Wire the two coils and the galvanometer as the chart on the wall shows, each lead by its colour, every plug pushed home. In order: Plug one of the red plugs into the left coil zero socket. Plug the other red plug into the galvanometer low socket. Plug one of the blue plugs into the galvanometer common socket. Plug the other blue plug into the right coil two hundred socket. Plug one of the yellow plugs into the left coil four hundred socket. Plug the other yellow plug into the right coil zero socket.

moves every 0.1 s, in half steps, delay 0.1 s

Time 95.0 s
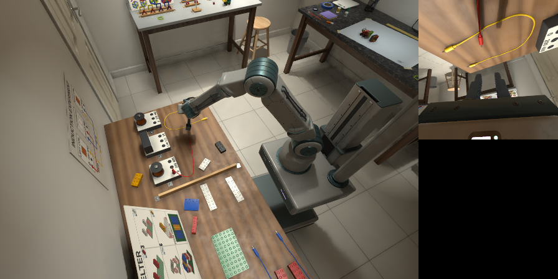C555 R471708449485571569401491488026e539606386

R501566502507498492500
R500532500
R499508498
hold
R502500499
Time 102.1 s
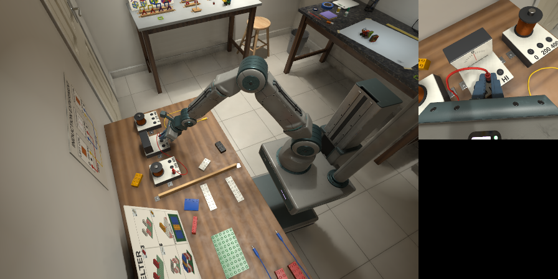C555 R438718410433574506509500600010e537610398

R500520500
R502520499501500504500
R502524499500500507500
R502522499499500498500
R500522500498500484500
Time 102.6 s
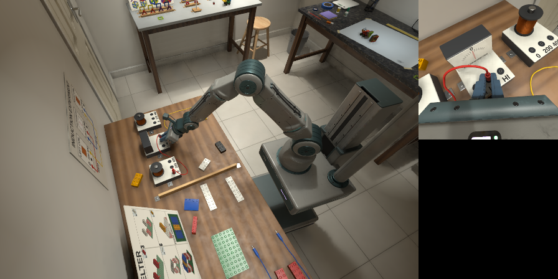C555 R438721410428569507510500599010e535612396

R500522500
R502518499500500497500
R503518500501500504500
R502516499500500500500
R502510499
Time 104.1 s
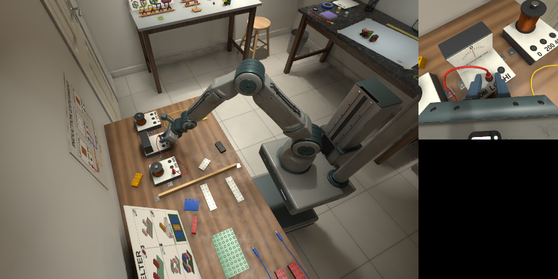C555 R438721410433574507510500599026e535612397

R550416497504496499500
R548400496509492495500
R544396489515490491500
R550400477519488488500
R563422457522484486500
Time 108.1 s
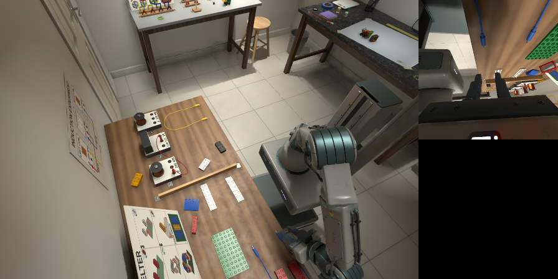C555 R574712296462571559414497449026e576605322

R500560500503496498500
hold
R500504500
hold
hold
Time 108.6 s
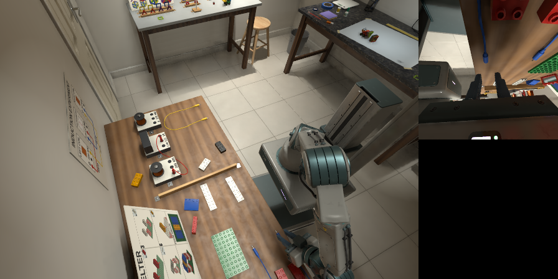C555 R574722296462571560415500447026e574614314

R501524502500504500500
R504546505500510500500
R504556502
R503546500499506498500
R501528502
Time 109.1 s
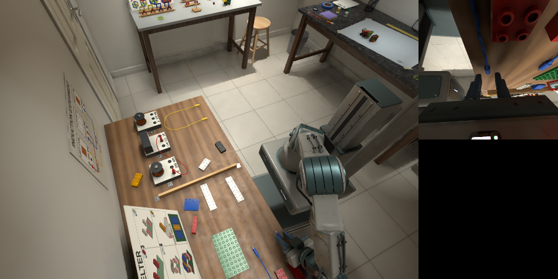C555 R574730296465570562413500451026e573619310

hold
hold
hold
hold
R500500500500500500474
hold
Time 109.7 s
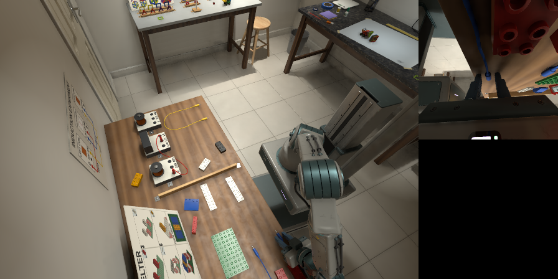C555 R575733296466571562413500451026e572621309

hold
hold
R498494501
R498468501
R500444500497500500500
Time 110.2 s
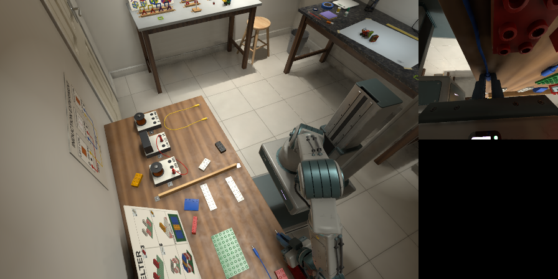C555 R574732296466571562413500451010e572621309

R500452500
hold
R500498500
hold
hold
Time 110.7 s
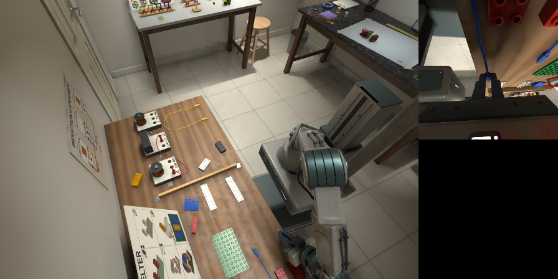C555 R574725296466572561413500451010e573615313

hold
R499456496492502496500e494468535
R497410490487504493500
R497382482480506490500
R497386477480506490500
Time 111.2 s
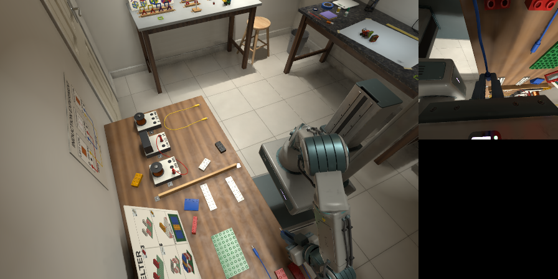C555 R574713295469577557412500453010e572609320

R497388467479506489500
R496388462477506487500
R495388458475508487500
R496388455473510488500
R493388458473512488500
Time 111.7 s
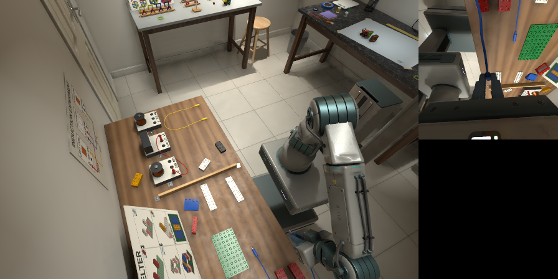C555 R574685286481589541409500458010e577594339

R491388462471514489500
R488388469471514489500
R488386474469516489500
R485384484469518489500
R483382488468520492500
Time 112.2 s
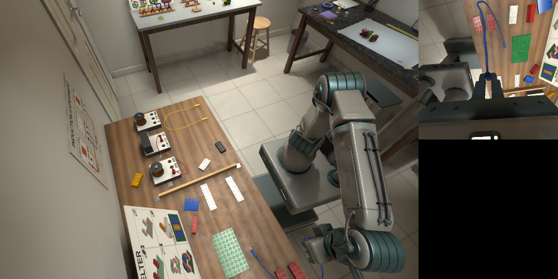C555 R571656278494598518405500470011e583588353

R481382495468522494500
R480382497468524494500
R481382505468526494500
R479384509469528496500
R479386511472530499500
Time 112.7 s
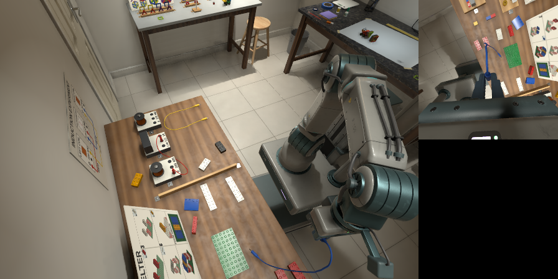C555 R566626277500600490400500490011e591584364

R478388514473530501500
R476392518473530501500
R474394525474532502500
R470398533475534504500
R466404544479536506500
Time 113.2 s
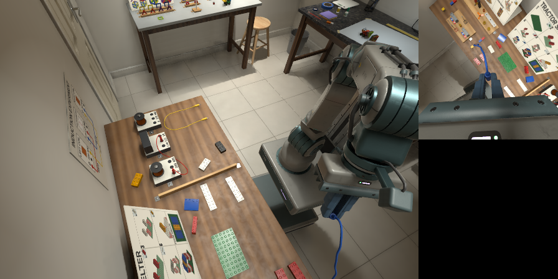C555 R560599282494595468401500517011e598582371

R461416558479536506500
R455428570480536507500
R452444582483538508500
R448460590486538508500
R448480596486538508500
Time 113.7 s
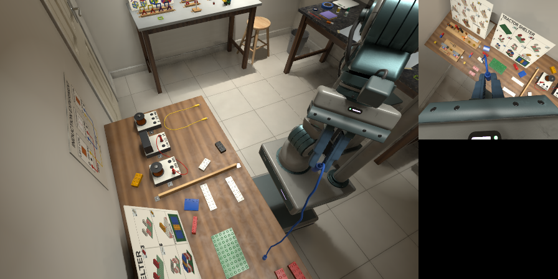C555 R550580298477587457412500547011e607582377

R448494600487538510500
R451506603490540510500
R449512605492540509500
R448518606492540509500e558514506
R448518606495542509500
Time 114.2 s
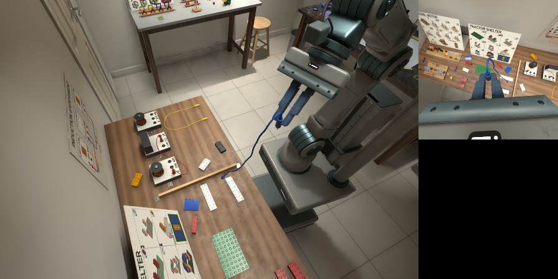C555 R537580324456580460433500574011e622584384

R447520609496542508500
R446520610496542508500
R443520612496540508500
R445520613497540510500
R444520611499538508500
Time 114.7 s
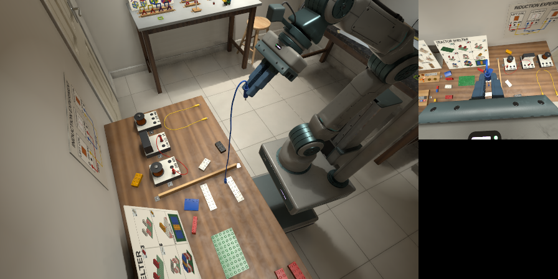C555 R523585351439575475462500593011e632587383

R444522614499536506500
R443522612500534503500
R443522612501534504500
R444520611501532504500
R444520611501528504500
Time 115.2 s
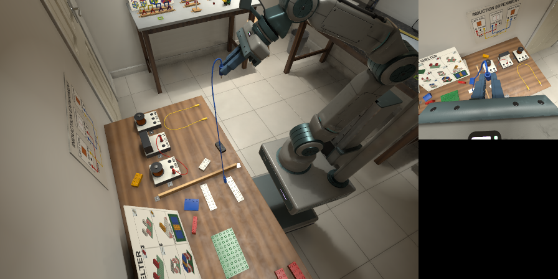C555 R509590380431572494492500600011e630586381

R443520610500526503500
R443522610500522503500
R442526605501514502500
R440532602501506502500
R437542592
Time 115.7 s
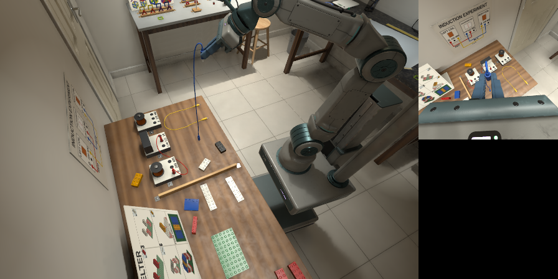C555 R494596407430571506509500600011e618583381

R434554581
R432570565
R431584548
R434594526
R438600508
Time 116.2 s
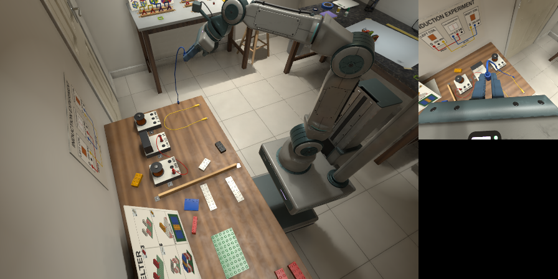C555 R477613424430571507510500600011e600582383

R443604488
R448606475
R450606465
R452604464
R454604463
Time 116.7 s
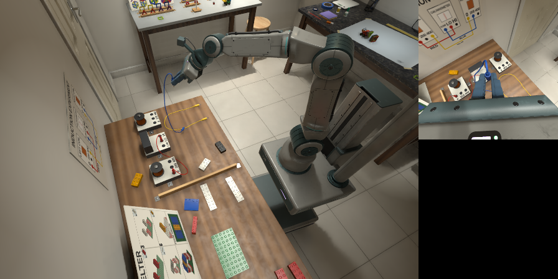C555 R463639420430571507510500600011e587583383

R454604463
R455606461
R455606464
R457608467
R461608469
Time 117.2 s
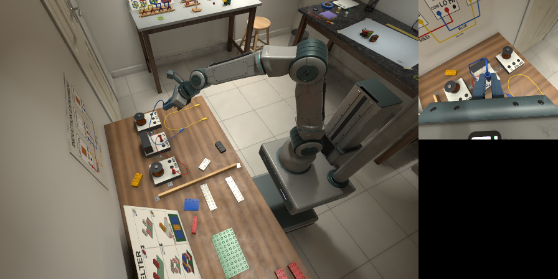C555 R452666410430571507510500600011e571587383

R464612470
R468612474
R474616480
R481614485
R487610490
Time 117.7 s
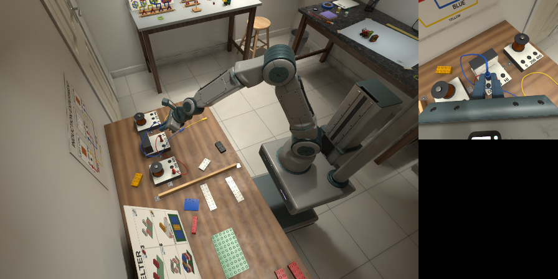C555 R444695404430571507510500599011e554596391

R494602495
R499584498
R502562499
R502532499
R502512499
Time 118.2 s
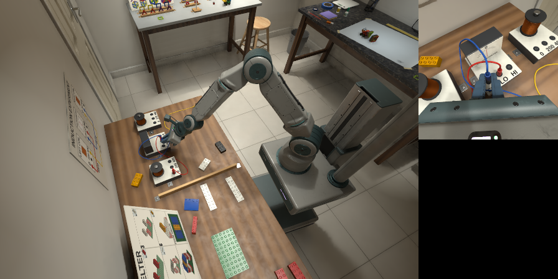C555 R442716403429571507510500600011e542608408

hold
R500500500
hold
R499504498
R497510500500500503500
R496516498
R497520500
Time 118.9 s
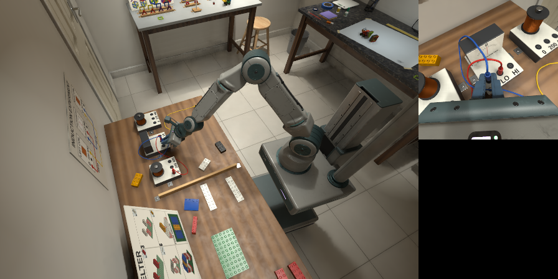C555 R442717403429570507510500600011e541610409

R499518498501500502500
R501518502
R503522500501500504500
R503524500500500507500
R503522500500500500500
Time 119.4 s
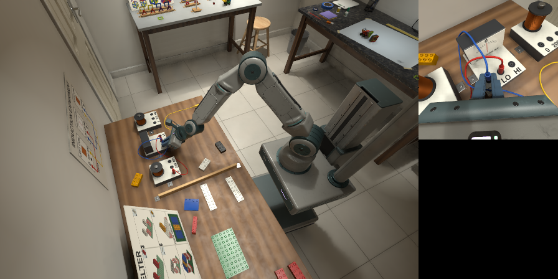C555 R442721403427568508510500599011e539614413

R498522501499500486500
R498524501498500481500
R500522500499500496500
R502518499499500506500
R502516499498500501500
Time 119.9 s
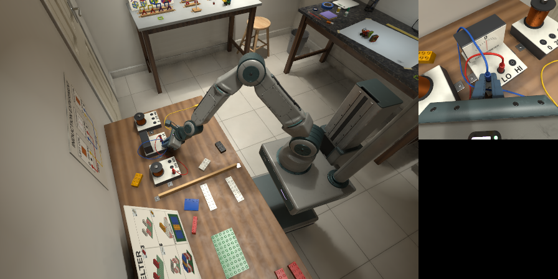C555 R442723403428569508510499599011e538615412

R502512499
R502502499500500493500
R502498499
R502496499
hold
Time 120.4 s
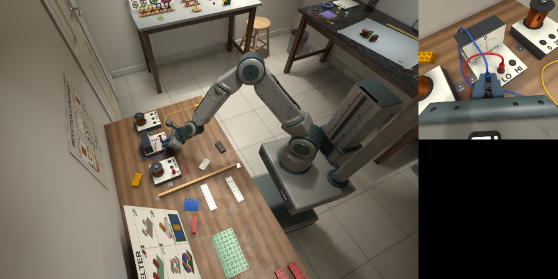C555 R442723403428569508510500599011e538615412

hold
R502496499500500500515
hold
hold
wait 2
R503498500
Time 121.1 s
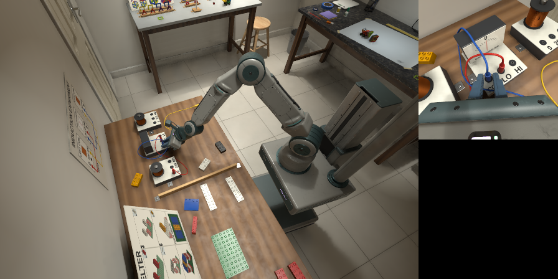C555 R442723403428569508510500599026e538614412

R514488502
R536460498
R549432495499494498500
R546422495499482496500
R533428500500472490500
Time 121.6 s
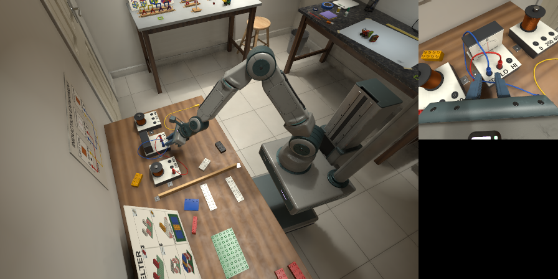C555 R449713402429570505508500600026e545607410

R521436501500466487500
R515442503500462487500
R515450509501462484500
R513456517504464482500
R513464523506466478500
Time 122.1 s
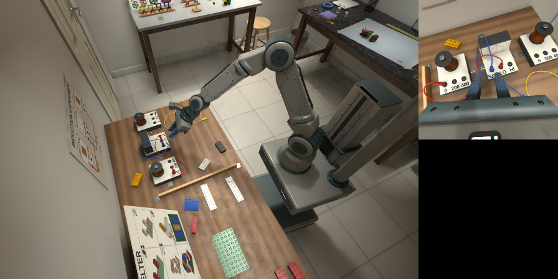C555 R454698403438577486478500598026e559599411

R513474530507468477500e495500491
R514482537509470475500
R512490539510472474500
R511496540514474472500
R511500540516476472500
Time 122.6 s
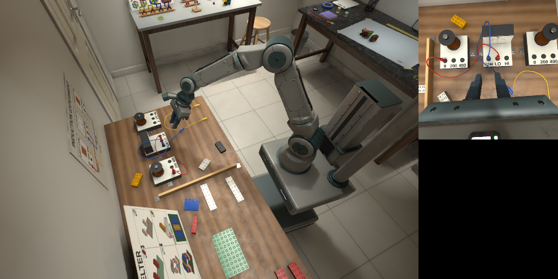C555 R457693412461589479453500588026e558599410

R509502538519478473500
R509504538519480473500
R508508540521482471500
R506510538522482470500
R507510535524484472500
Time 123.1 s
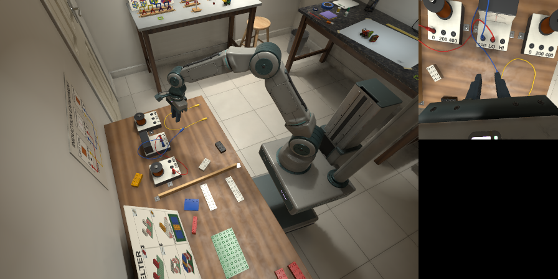C555 R460694421487599490437500578026e549604410

R507514532525486470500
R507518532526488472500
R505522529526490472500
R505524529528490474500
R505528526529490472500
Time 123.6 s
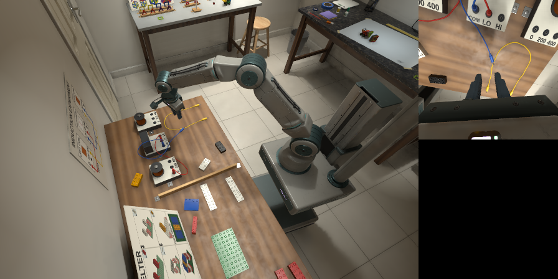C555 R461698430512599511429500571026e538612406

R504534522529492472500
R502540516529492472500
R503544513530494474500
R502548509530494474500
R500556503530496474500
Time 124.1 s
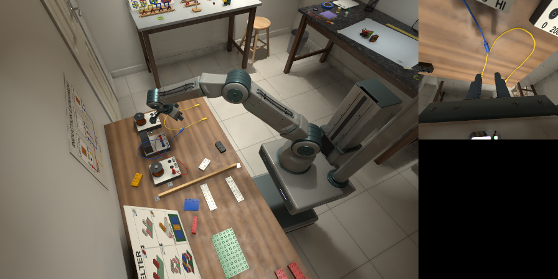C555 R462707434532587537425500566026e526624399

R500564500527496476500
R499570498521498484500
R500556500511498491500
R501530502
hold
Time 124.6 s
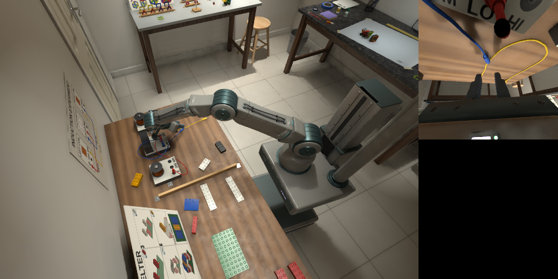C555 R462722434543574552423500564026e515640392

hold
hold
R503526500500488500493
R504552502500476500500
R504564502500476500500
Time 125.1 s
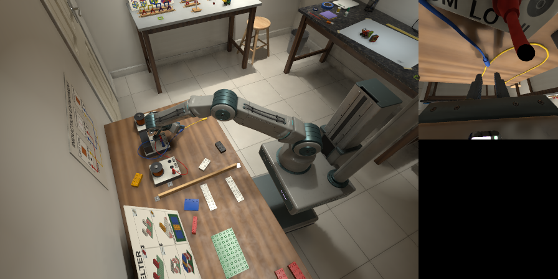C555 R462726435540574554420500560019e515640392

R501554502498484501500
R500532500
R502516499
hold
hold
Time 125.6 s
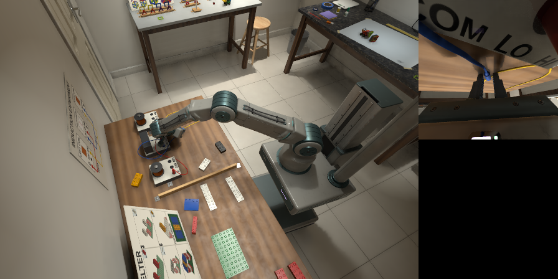C555 R462733435534574558415499552018e515641391

hold
R500510500496498498482
R500506500
hold
R502502499
R502478499
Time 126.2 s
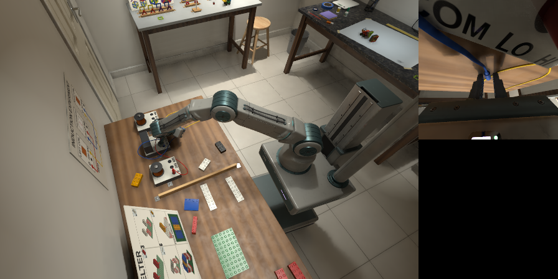C555 R462732435534574558414499551011e515640391

R502450499500502500500
R500422500507506512500
R498416501512508526500
R498420501516510533500e539426482
R497428502517512535500e537436482
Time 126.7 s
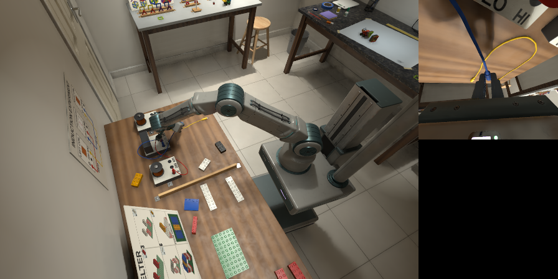C555 R462718435527575561417487554010e520631389

R491438502515512536500e535446480
R488440501514512537500e534452482
R485444504511510537500
R481450505509510538500
R478456507506510538500
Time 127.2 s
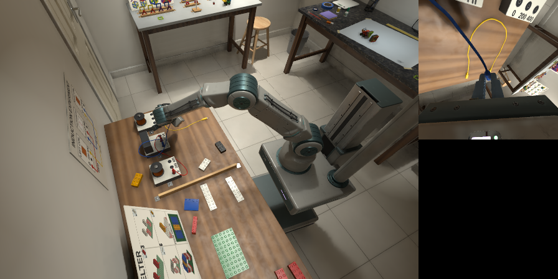C555 R460702436510573567432456558010e529617385

R472458506505510539500
R468462507502510539500
R466468508501510540500
R465472510498508540500
R463476511495508539500
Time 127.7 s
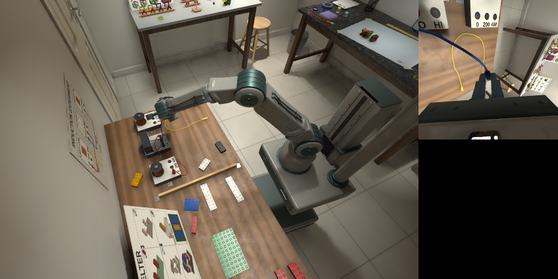C555 R452693438491572569456435562010e534611382

R460482511492508539500
R460486511491508540500
R460488511488508540500
R460490511486508538500
R461494512484510535500
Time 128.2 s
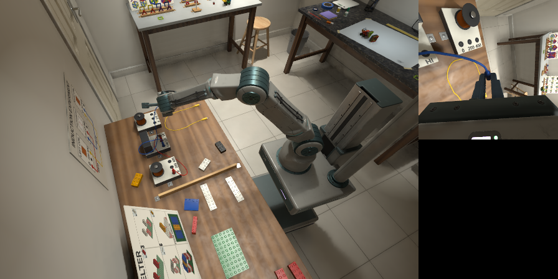C555 R442689440472571564485430570010e536609383

R461498512482508536500
R461498512480508536500
R461502512478508534500
R460506513477508533500
R460510513476508531500
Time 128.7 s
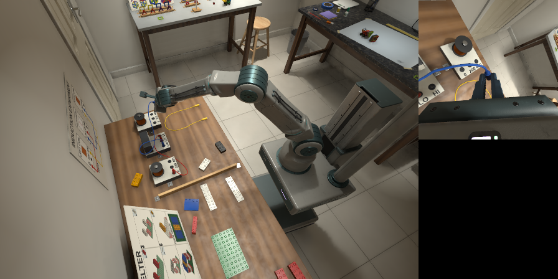C555 R432688443455570555510442581010e535610386

R461514515473506531500
R464522515471506528500
R468532514470506526500
R471540512470508526500
R479550511468508524500
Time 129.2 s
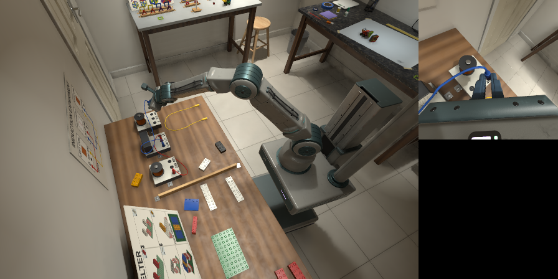C555 R423694447441569542527468591010e532614394

R485560509466506521500
R495572509466506518500
R500580507471504518500
R501576502481502512500
R500562500
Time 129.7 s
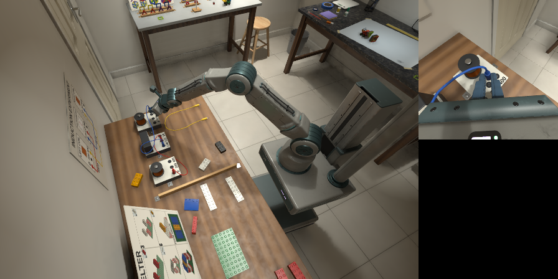C555 R420711449431567527535498594010e530621407

R502538499
hold
hold
hold
hold
R500506500501500502500
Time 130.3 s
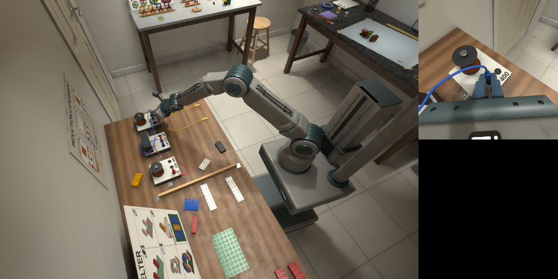C555 R421717449431567526535500594010e528626409

R500512500
R500518500501500502500
R498516501
R500518500500500503500
R500520500
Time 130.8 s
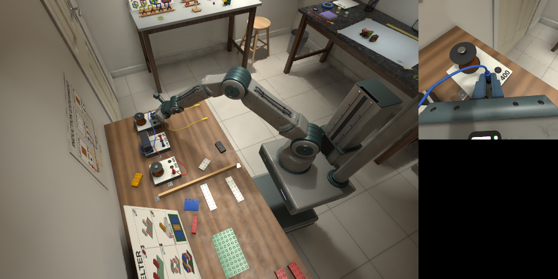C555 R420720449430566526535500594010e526627408

R501524502501502504500
R502524499504502505500
R500522500499500496500
R497524500495500484500
R500524500494500489500
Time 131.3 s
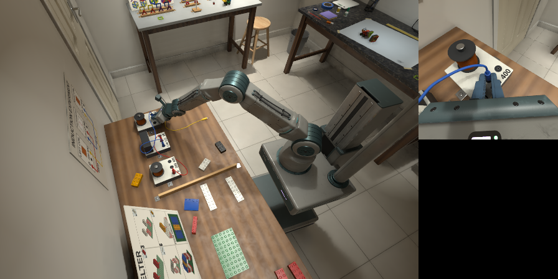C555 R420723449428564527535500594011e524629405

R502518499500500500500
hold
R500516500
R500508500
R500498500
